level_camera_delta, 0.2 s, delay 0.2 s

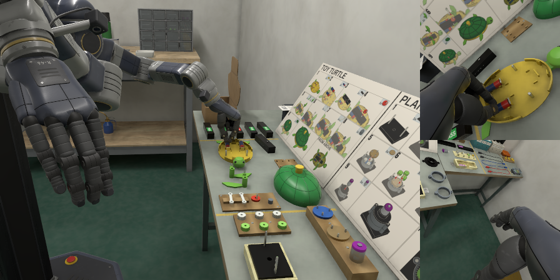R -158 191 351, 0 100 0, 70 0 -71, 96, tips 15 -12 123, 21 106 124, 4 106 125, -13 107 122, -28 104 102. L 70 402 979, 0 100 0, -100 0 -6, 0, tips 15 -42 124, 17 -53 126, 7 -44 67, -10 -41 60, -22 -41 54. Camera 436, 1 38 92, 100 -3 0

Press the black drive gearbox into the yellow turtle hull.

R500500500 L500490500t501490497i501511496m500500496r500499497l500499498
